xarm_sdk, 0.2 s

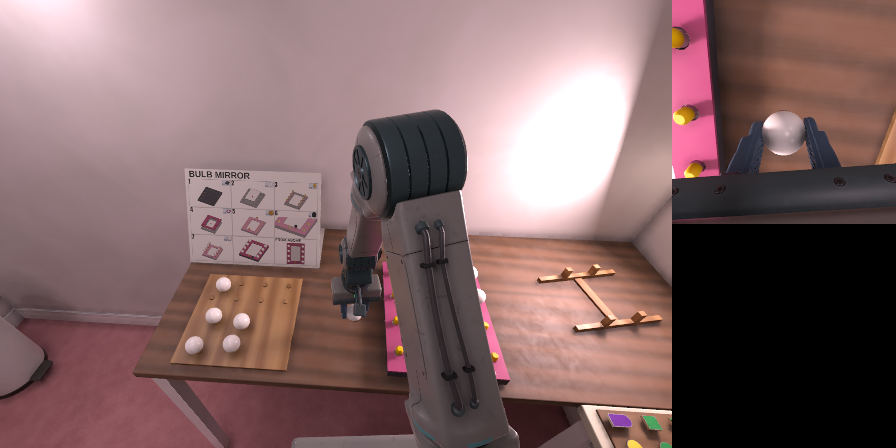R 457 92 77, 1 1 -100, -8 100 1, 39. Base. Camera 7 148 781, 75 -2 -67, -2 -100 0
arm.set_servo_cartesian([457.5, 91.7, 77.0, 179.6, 0.4, -175.6])
arm.set_gripper_position(302)
base.move(0.0, 0.0, 0.0)

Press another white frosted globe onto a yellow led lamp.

arm.set_servo_cartesian([453.4, 39.3, 82.4, 179.9, 0.3, -175.7])
arm.set_gripper_position(3)
